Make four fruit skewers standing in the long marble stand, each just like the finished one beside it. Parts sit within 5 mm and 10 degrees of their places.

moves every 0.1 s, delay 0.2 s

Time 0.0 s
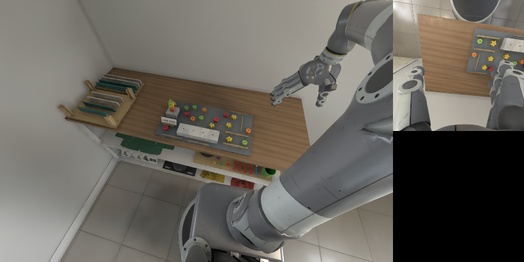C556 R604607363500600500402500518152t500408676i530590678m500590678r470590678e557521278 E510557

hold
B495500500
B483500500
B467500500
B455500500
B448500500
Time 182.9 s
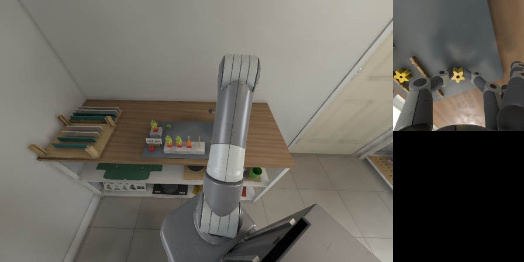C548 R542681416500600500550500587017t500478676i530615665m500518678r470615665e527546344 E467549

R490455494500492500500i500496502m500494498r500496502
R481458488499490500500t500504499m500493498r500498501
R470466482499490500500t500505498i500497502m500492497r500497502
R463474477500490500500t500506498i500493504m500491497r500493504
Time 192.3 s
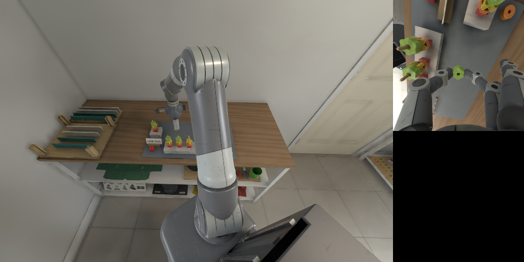C548 R470663408499600501483499599021t500477675i530600675m500521678r470598675e503539336 E467549

R530474466499508500500
R528475469499508500500
R525478472498507499500
R519483478498505499500
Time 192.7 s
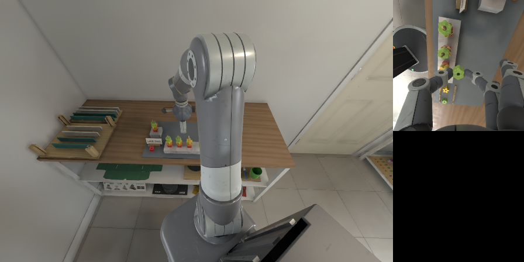C548 R484650391499600502498498600021t500477675i530600675m500521678r470595676e510526312 E467549

R514487484499504500500
R508493491499503500500
R503498497
hold
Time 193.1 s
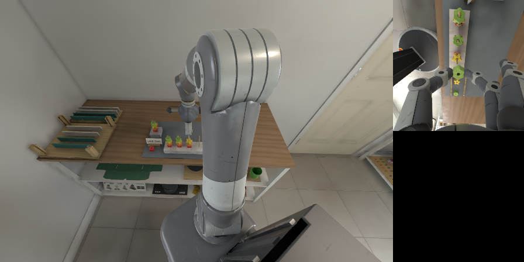C548 R491644384499600501504499600021t500477675i530600675m500521678r470595676e511523302 E467549

hold
R496506499500502500500
R493513499500504500500
R494517500
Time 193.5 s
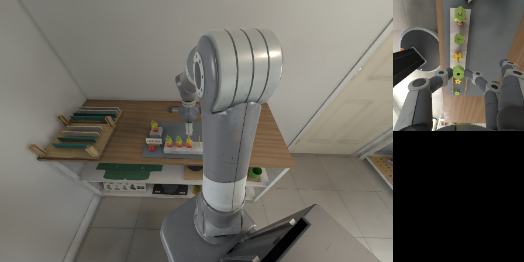C548 R491645384500600500505500600021t500477675i530600675m500521678r470595676e512523303 E467549

R497516500500502500500
R499513500
R500511500
R500517500
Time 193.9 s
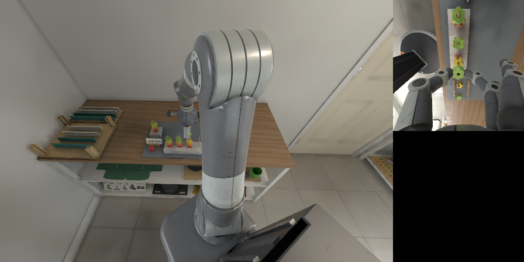C548 R488652383500600500509500600021t500477675i530600675m500521678r470595676e511524307 E467549

R501523500
R500521500
R500515499
R500507499
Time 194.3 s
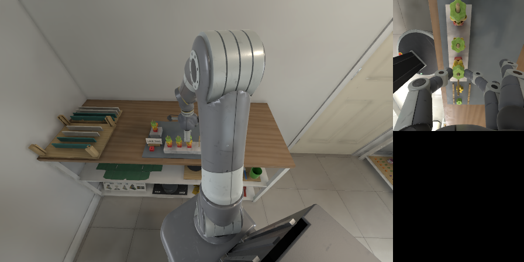C548 R488661383500600500509500600021t500477675i530600675m500521678r470595676e510526313 E467549

hold
hold
hold
hold
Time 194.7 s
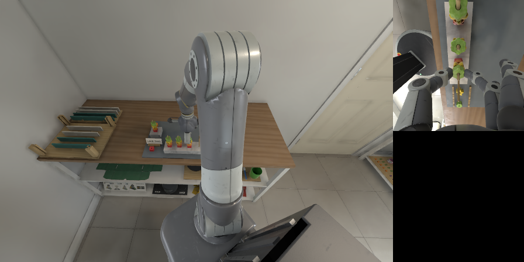C548 R488662383500600500509500600021t500477675i530600675m500521678r470595676e510526314 E467549

Rt500504499m500494498
R500500500500499500500t500501500m500499500
Rt500498500m500502500
R500498500500500500500t500497500m500503500
R500490500t500496500m500503500
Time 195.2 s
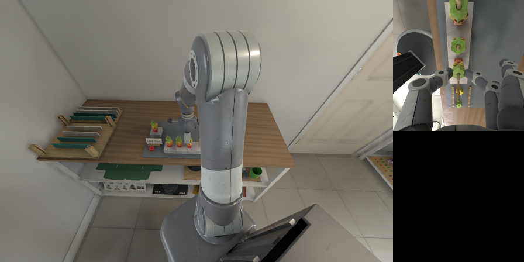C548 R488662383500600500508500600022t500476676i530600675m500522678r470595676e510526314 E467549

R500481500500499500500t500494500i500507496m500506500r500508496
R500471500500494500500i500514491r500518490
R500463500500489500500t500496500i500514491r500520488
R498458500500485500500i500513491r500518488
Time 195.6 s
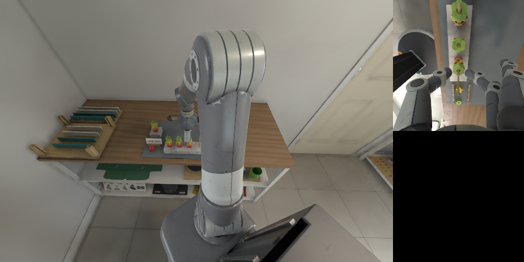C548 R488657383500600500507500600032t500472676i530603673m500526678r470599674e510525311 E467549

R494459500500483500500i500513490m500501500r500513490
R485469500499483499500i500510492r500509493
R476481500499482499500i500507494
R467493501500482500500r500503498
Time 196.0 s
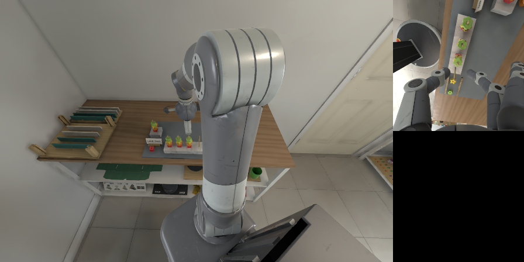C548 R485638383500600501480499598037t500469676i530621660m500529678r470621660e511522300 E467549

R462500500500482500500r500501499
R459506499500482500500i500501499
R456510500500482500500e493507521
R453512499500482500500
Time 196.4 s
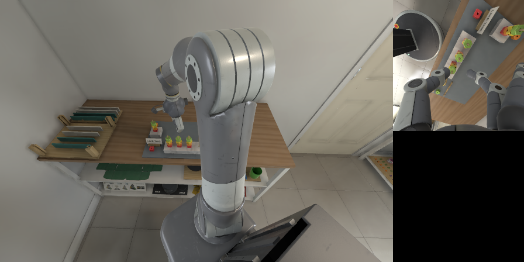C548 R472636384500600500457500590037t500469676i530624657m500529678r470624657e509523302 E467549

R454513500500483501500
R454514499500482501500
R457516499500482501500
R462520499500482500500
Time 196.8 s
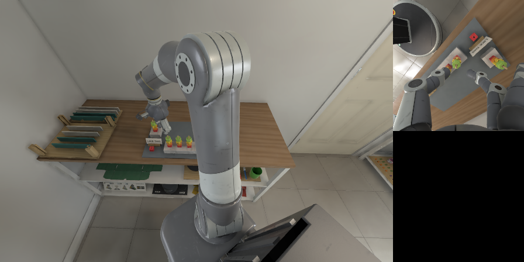C548 R452642383500600500434500575037t500469676i530625657m500529678r470624657e505526312 E467549

R467524499500482501500
R472529500501482501500
R479533500501483501500
R485537499500483501500
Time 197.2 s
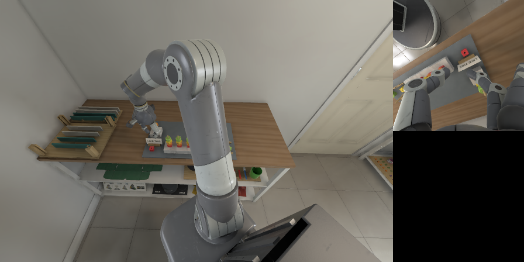C548 R434653383500600500414501551037t500469676i530625657m500529678r470624657e496534325 E467549

R491539500500484501500
R496536500501487500500
R499530500501489500500
R500521500500492501500
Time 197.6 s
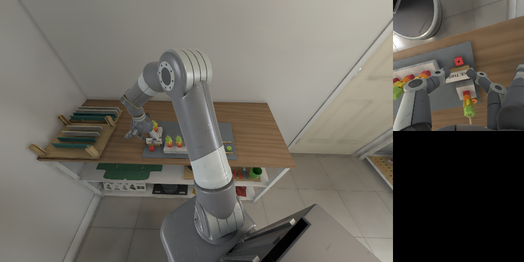C548 R429668383500600499405500531037t500469676i530625657m500529678r470624657e492539333 E467549

R500514500500495501500
R501507500
hold
R500500500
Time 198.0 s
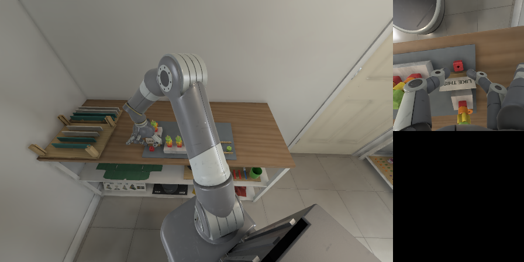C548 R429676383500600499402500521037t500469676i530625657m500529678r470624657e490544338 E467549

R500500500
R500500500500499500500
R500501500500497500500
R500504500500495500500
R500507501500491500500
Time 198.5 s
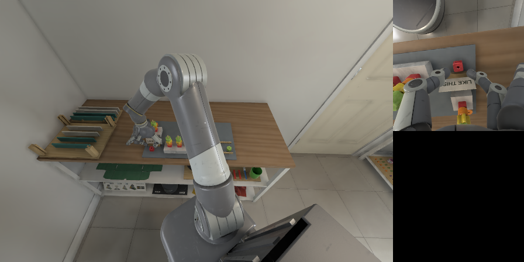C548 R429677383500600500402500520037t500469676i530625657m500529678r470624657e490544338 E467549

R500509501500488500500
R500511500500490500500
R500513500500493500500
R500514500500496500500
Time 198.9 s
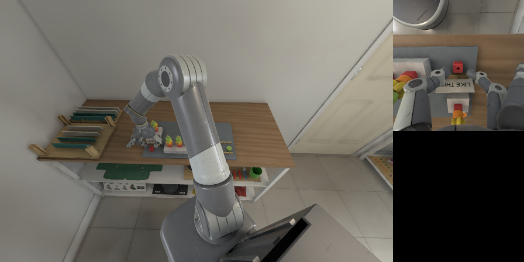C548 R429679383500600500400500508037t500469676i530625657m500529678r470624657e490546340 E467549

R500512500
R500507500
hold
hold
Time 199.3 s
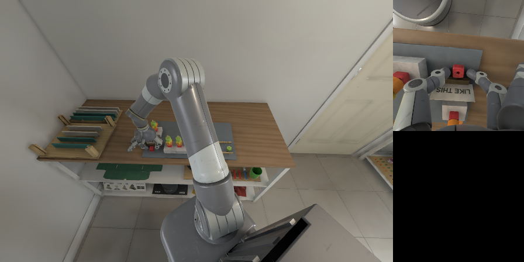C548 R429685383500600499400500501037t500469676i530625657m500529678r470624657e489549343 E467549

hold
Rt500505500m500495500
hold
hold
Rt500505500m500495500
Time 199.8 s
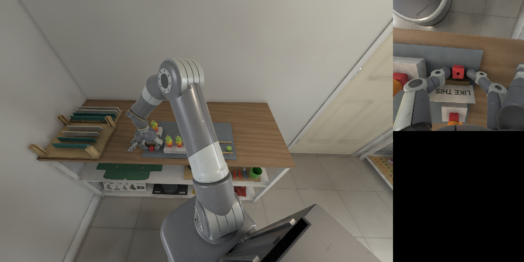C548 R429686383500600500400500501036t500469676i530625657m500529678r470624657e489549343 E467549

Rt500505500m500495500
Rt500505500m500495500
Rt500501500m500498500
Rt500503499i500497502m500494498r500498502
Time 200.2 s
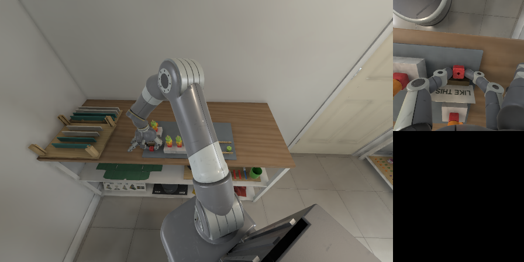C548 R429686383500600500400500501025t500475676i530625657m500523678r470624657e489549343 E467549

Rt500506498i500493506m500490496r500493506
Rt500507497i500493506m500488495
R500495500t500508497i500492506m500488496r500492506
R500486500i500492506r500492506
R500476500500503500500i500492506r500492506
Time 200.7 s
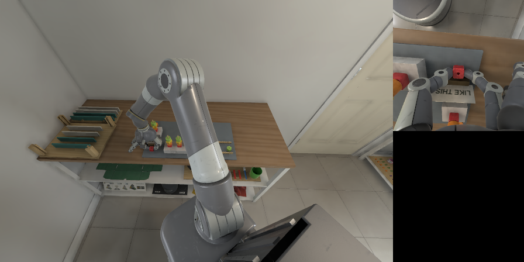C548 R429686383500600500400500501022t500476676i530620661m500521677r470619661e489549343 E467549

R500466500500508500500i500492505r500492505
R500459500500512500500i500492505r500492505
R500454499500516500500i500492505r500492505
R503455500500518500500i500492505r500492505
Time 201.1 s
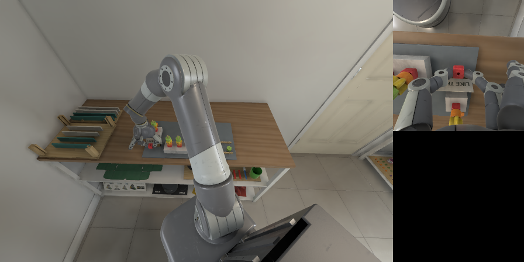C548 R429676383500600500400500507021t500477675i530610668m500521678r470610668e491544338 E467549

R509459500500518500500i500493504r500492504e512484480
R517465500499517500500
R523471500499517500500
R529476501500518499500i500498501r500496502
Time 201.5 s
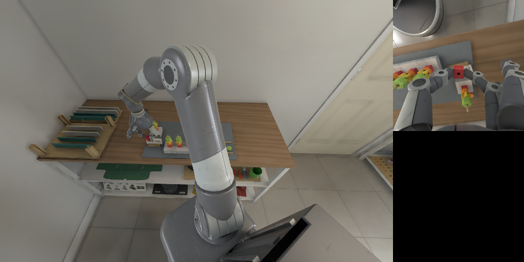C548 R431656383499600501405499532021t500477675i530601674m500521678r470601674e496536328 E467549

R535481501500518499500
R540485500499517500500
R543488500499518500500
R545490500499518499500
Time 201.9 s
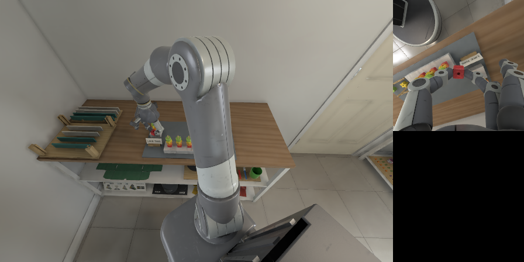C548 R446645383500600501419499559021t500477675i530598675m500521678r470595676e504528316 E467549

R545491501500517499500
R545491501500517500500
R546490500499518500500
R546490500499518499500
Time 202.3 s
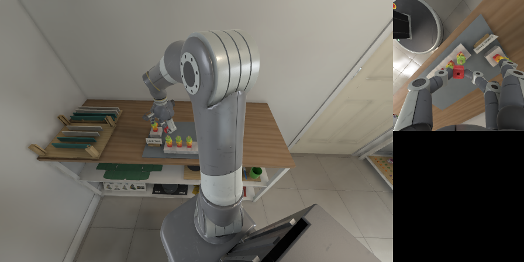C548 R463641383500600500435499576021t500477675i530598675m500521678r470595677e508525308 E467549

R545491501500517499500
R544493500500517499500
R542494500500518499500
R538499501500518500500
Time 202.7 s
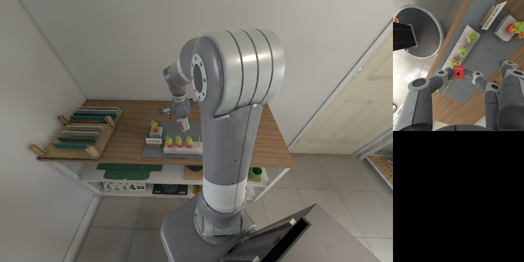C548 R483636383499600500458499591021t500477675i530598675m500521678r470595677e512522300 E467549

R533505501500517500500
R527511500499516499500
R519516500499514499500
R511518500500511499500
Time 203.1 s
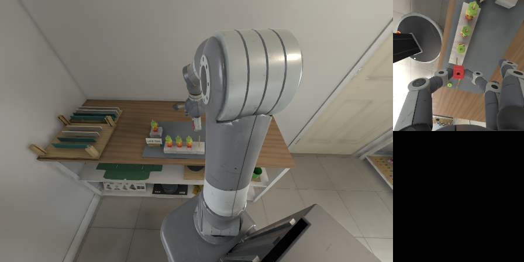C548 R500636383499600501484499599021t500477675i530598675m500521678r470595677e514521296 E467549

R505516500500508500500
R501510500500505500500
R500505500
hold
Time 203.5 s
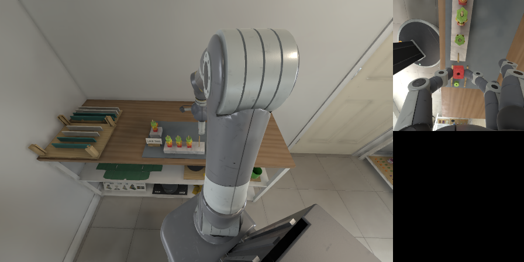C548 R506644383499600499503501600021t500477675i530598675m500521678r470594677e515522300 E467549

hold
R500499500
hold
R500501500
R497507500
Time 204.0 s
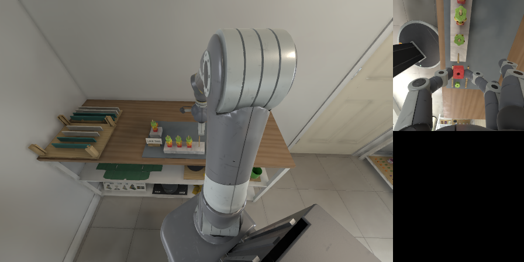C548 R506644383500600500504500600021t500477675i530598675m500521678r470594677e515522300 E467549

R494514499
R494516500
R497515500
R499513500
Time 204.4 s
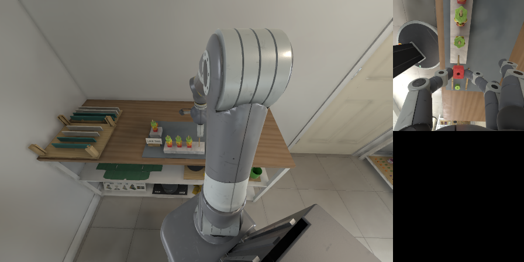C548 R504648383500600500504500600021t500477675i530598675m500521678r470594677e515523302 E467549

R500513499
R500518499
R500526500
R500531500
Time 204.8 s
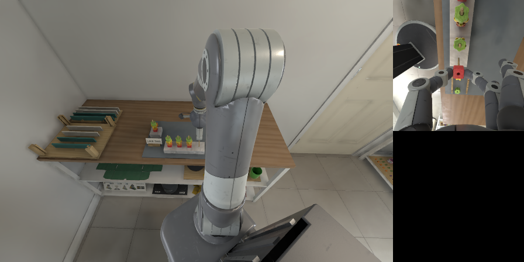C548 R504656383500600500504500600021t500477675i530598675m500521678r470594677e514524308 E467549

R500533500
R501532500
R501529500e503509521
R500522499501500500500e503507516
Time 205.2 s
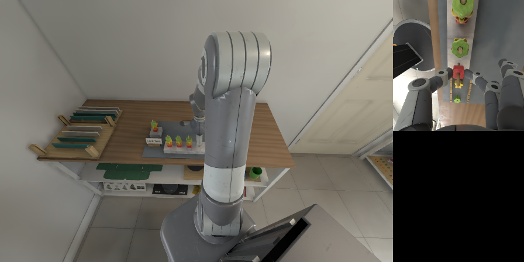C548 R504670383500600499504501600021t500477675i530598675m500521678r470594677e514528318 E467549

R500515499e501505510
R500507499
R500502500
hold
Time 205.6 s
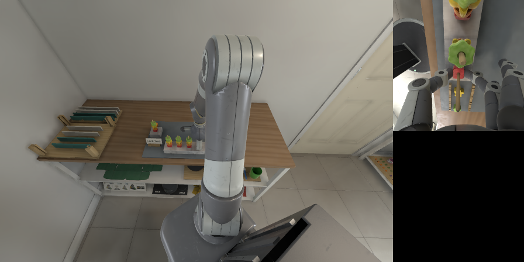C548 R504677383500600500504500600021t500477675i530598675m500521678r470594677e515530323 E467549

hold
R500500500500501500500t500504499m500494498
Rt500501500m500499500
Rt500498500m500501500
R500498500t500497500m500503500
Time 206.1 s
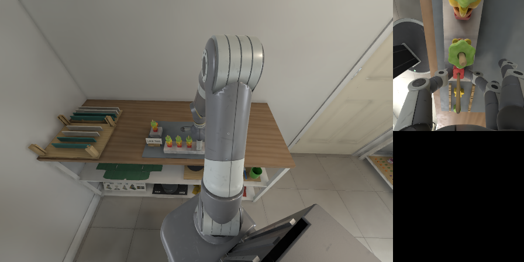C548 R504677383500600500504500600021t500477675i530598675m500521678r470594677e515530323 E467549

R500490500t500496500m500504500
R500480500t500493500i500508496m500507500r500509496
R500467500500502500500i500516491r500517491
R499457501500505500500t500495500i500516490r500517490
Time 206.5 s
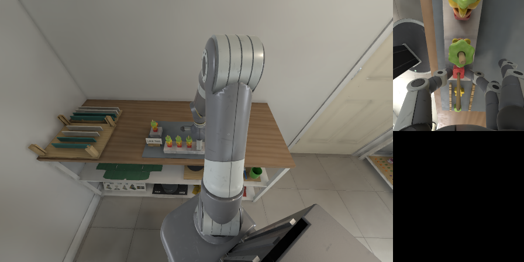C548 R504675383500600500505500600027t500474676i530598675m500524678r470594677e515530321 E467549

R492453506500508500500i500511492m500502500r500515490
R483456512499509500500i500505496r500513491
R471469520499509500500i500507494r500512491
R461481526499509500500i500515487r500508493
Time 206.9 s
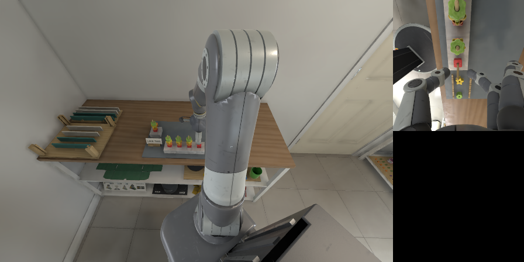C548 R501656385500600501513499599039t500468676i530611668m500530678r470614666e514524308 E467549

R456490529500508500500i500514488r500505496
R455495530500508500500
R455499529500508500500i500509492
R456500530500507500500i500505496
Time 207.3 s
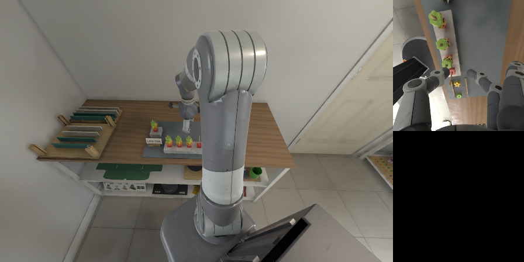C548 R487648394500600500525500597039t500468676i530618663m500530678r470623658e510526314 E467549

R456500530501507500500i500504496
R456500530501507501500i500501499e483519529
R456501529501507501500e482522529
R457501530501507500500
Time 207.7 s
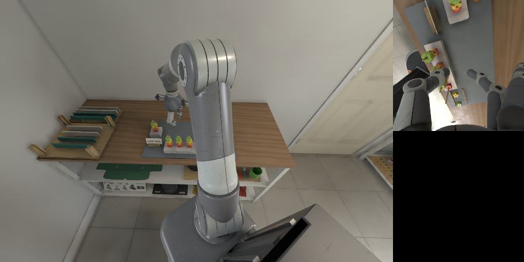C548 R468648407501600500536500593039t500468676i530625657m500530678r470625657e502533327 E467549

R456502529501508500500
R456505529501508501500
R459513528501508501500
R461522526501509501500
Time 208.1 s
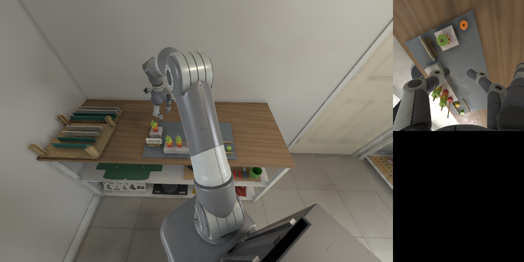C548 R448648421501600500547500588039t500468676i530625657m500530678r470625657e493544340 E467549

R467533522501510500500
R476540517501510500500
R485542511501508501500
R492538506501506501500
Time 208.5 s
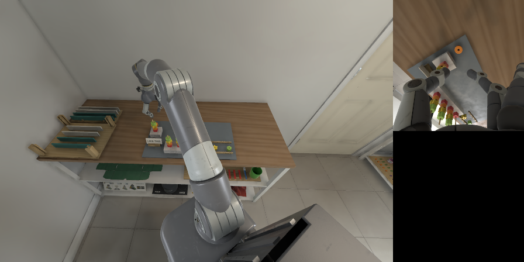C548 R432657432501600500559500581039t500468676i530625657m500530678r470625657e480561351 E467549

R497530503501505501500
R500522501501503501500
R501512500
hold
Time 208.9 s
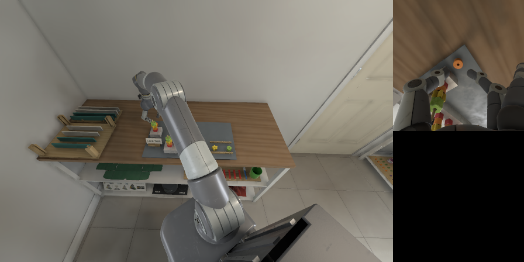C548 R427673435501600500567500574039t500468676i530625657m500530678r470624657e475572356 E467549

hold
hold
R500509500
R500518500
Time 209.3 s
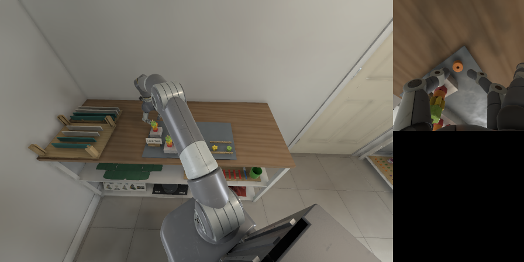C548 R427676435500600500567500574039t500468676i530625657m500530678r470624657e475573356 E467549

R501522500
R501518500
R500510499
R500503499
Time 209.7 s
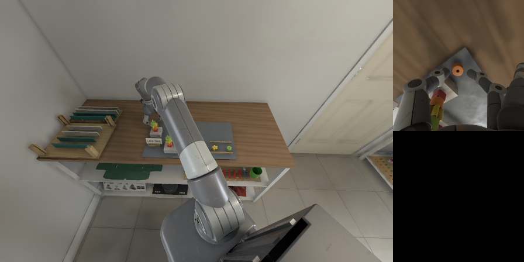C548 R427684435500600500567500574039t500468676i530625657m500530678r470624657e475577358 E467549

hold
hold
Rt500504500m500496500
Rt500505500m500495500
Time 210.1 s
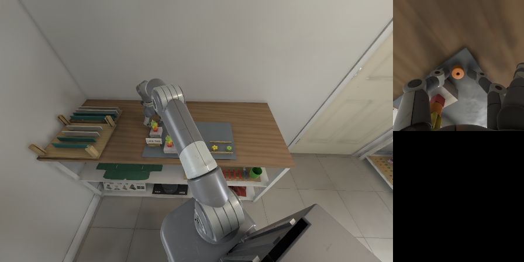C548 R427685435500600500567500574039t500468676i530625657m500530678r470624657e474577358 E467549

hold
Rt500504500m500495500
Rt500504500m500495500
Rt500504500m500495500
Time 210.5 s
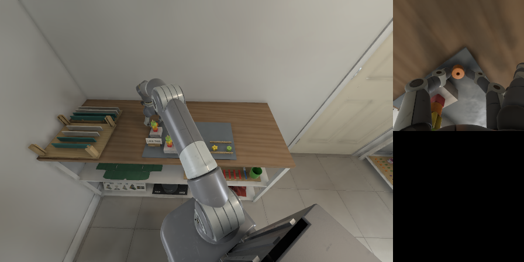C548 R427685435500600500567500574029t500473676i530625657m500525678r470624657e475577358 E467549

Rt500501500m500498500
Rt500503499i500498502m500494498r500499501
Rt500506498i500494506m500490496r500495505
Rt500507498i500493506m500488496r500492507
R500498500t500508497i500492506m500488496r500492507
R500490500i500492506r500492506
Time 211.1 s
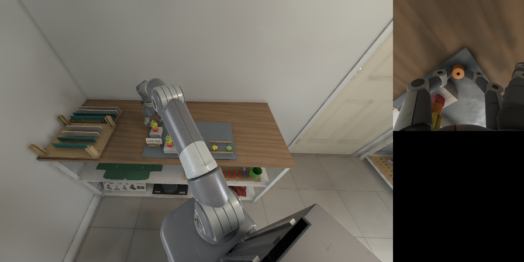C548 R427685435500600500567500574025t500474676i530620661m500522678r470621661e475577358 E467549

R500479501i500492506r500491506
R500465500500497500500t500507498i500492505r500493505e506486496
R500455500500494500500i500492505r500492505
R502449499500492500500i500492505r500492505
